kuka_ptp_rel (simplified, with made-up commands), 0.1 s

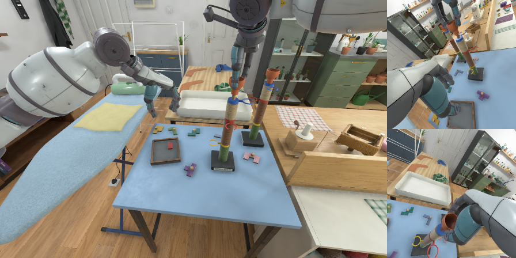R joints 147 24 -103 98 -102 80 -94, 772 41 1196, 1 2 -100, 99 -17 1, 43, tips 21 26 153, 33 91 155, 9 89 154. L joints 85 63 -37 116 81 -80 9, 672 289 1089, -1 0 -100, -81 58 1, 58, tips 22 -19 153, 33 -98 154, 9 -97 154. Torso joints 423. Head 18 38. Camera 223 26 1389, 75 24 -61, 31 -95 0

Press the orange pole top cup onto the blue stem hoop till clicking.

R: PTP_REL {A1 -0.24, A2 0.02, A3 -0.13, A4 0.30, A5 -0.31, A6 -0.14, A7 0.38}
R: GRIP(28.6)
